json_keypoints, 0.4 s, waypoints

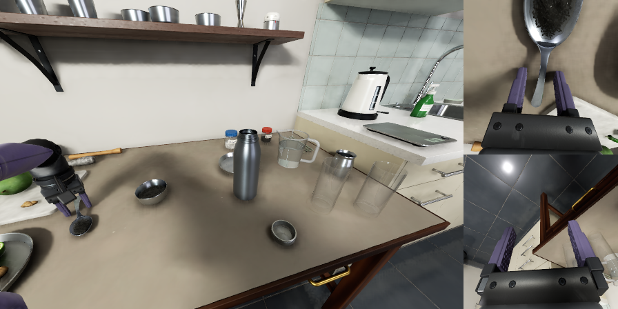R 321 -231 238, 0 0 -100, 0 100 0, 68. L 211 586 17, 0 0 -100, -96 27 0, 34. Camera 158 47 362, 76 44 -48, 50 -87 0
{"right": {"points": [321.6, -231.3, 358.3, 321.3, -275.3, 238.3, 321.4, -187.3, 238.2]}, "left": {"points": [210.2, 586.3, 136.7, 184.4, 593.1, 16.6, 236.8, 578.5, 16.8]}}

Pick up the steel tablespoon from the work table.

{"right": {"points": [321.4, -231.3, 358.3, 321.2, -275.3, 238.3, 321.3, -187.3, 238.3]}, "left": {"points": [210.1, 586.8, 136.5, 200.8, 589.4, 16.5, 220.4, 583.9, 16.6]}}
